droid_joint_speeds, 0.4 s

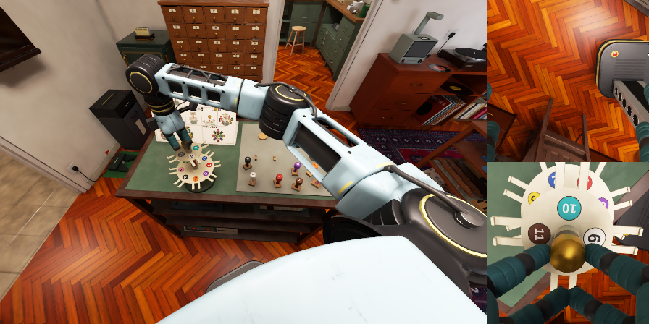R joints 88 6 -79 62 83 -99 -138, 543 -6 233, 0 0 -100, -97 -23 0, 21, tips 19 -19 130, 19 19 130, -19 6 125, -19 -5 125. L joints 37 130 -21 113 -53 97 -85, 292 450 398, 0 0 -100, 0 -100 0, 112, tips 19 66 131, 19 -66 131, -19 -66 131, -19 66 131. Torso joints 750. Base. Head -26 52. Camera 121 -31 622, 55 -27 -79, -44 -90 0

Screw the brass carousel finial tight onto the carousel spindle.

[0.03, -0.08, -0.01, -0.23, 0.02, 0.01, 1.59, 0.94, -0.001, 0.003, -0.001, 0.000, -0.003, -0.002, 0.000, -0.002, 0.000, 0.000, 0.000, 0.000, -0.01, 0.00, 0.02, -0.01, 0.01, 0.01, 0.00, 0.00, 0.000, 0.000, 0.000, 0.000, 0.000, 0.000, 0.000, 0.000, 0.000, 0.000, 0.000, 0.000, -0.004, 0.000, 0.000, 0.000, 0.00, 0.00]
